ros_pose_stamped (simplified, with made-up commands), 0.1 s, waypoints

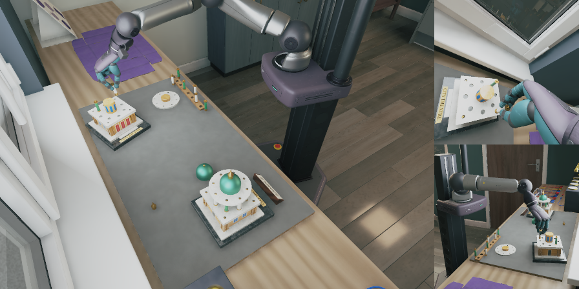R 731 -70 165, -6 -4 -100, 100 -7 -6, 2, tips 15 37 124, 24 53 125, 6 55 126, -10 42 59, -22 41 54. Base. Camera 603 901 798, -18 -66 -73, -96 27 -1
pose: {position: {x: 0.7311, y: -0.0698, z: 0.1648}, orientation: {x: -0.731, y: -0.682, z: 0.036, w: 0.006}}
gripper: {position: 0.0017}
thumb: {thumb_x: 0.0152, thumb_y: 0.0372, thumb_z: 0.1242}
index: {index_x: 0.0241, index_y: 0.0528, index_z: 0.1253}
middle: {middle_x: 0.0064, middle_y: 0.0550, middle_z: 0.1256}
ring: {ring_x: -0.0098, ring_y: 0.0415, ring_z: 0.0595}
little: {little_x: -0.0217, little_y: 0.0405, little_z: 0.0539}
base: {forward: 0.0000, left: 0.0000, turn_left: 0.000}

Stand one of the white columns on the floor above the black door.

pose: {position: {x: 0.7674, y: -0.0610, z: 0.1663}, orientation: {x: -0.756, y: -0.653, z: 0.039, w: -0.002}}
gripper: {position: 0.0006}
thumb: {thumb_x: 0.0147, thumb_y: 0.0416, thumb_z: 0.1230}
index: {index_x: 0.0235, index_y: 0.0506, index_z: 0.1245}
middle: {middle_x: 0.0062, middle_y: 0.0519, middle_z: 0.1243}
ring: {ring_x: -0.0100, ring_y: 0.0418, ring_z: 0.0600}
little: {little_x: -0.0212, little_y: 0.0405, little_z: 0.0547}
base: {forward: -0.0007, left: 0.0001, turn_left: 0.000}
